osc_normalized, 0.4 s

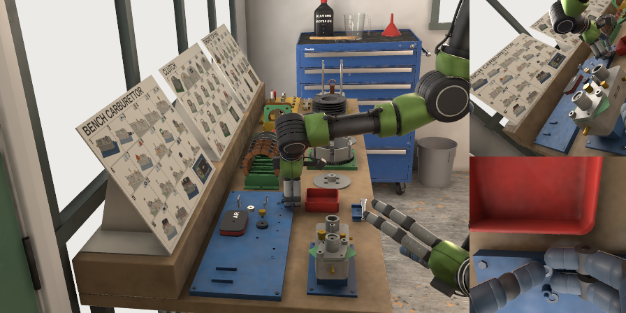R 499 -308 1, 0 -6 -100, 8 100 -6, 1, tips 0 -10 130, 12 6 130, -12 8 131. L 380 136 163, 56 -83 6, -51 -40 -76, 126, tips 0 75 145, 12 -74 147, -12 -74 147. Base. Camera 622 869 608, 1 -93 -37, -100 1 -6

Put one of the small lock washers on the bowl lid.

[0.000, 0.001, 0.069, 0.000, 0.000, 0.000, 1.00, 0.000, 0.000, 0.000, 0.000, 0.000, 0.000, 0.000, 0.000, 0.000, 0.000, 0.000, 0.000, 0.000, 0.000, 0.000, -1.00, 0.000, 0.000, 0.000, 0.000, 0.000, 0.000, 0.000, 0.000, 0.000, 0.000, 0.000, 0.000]
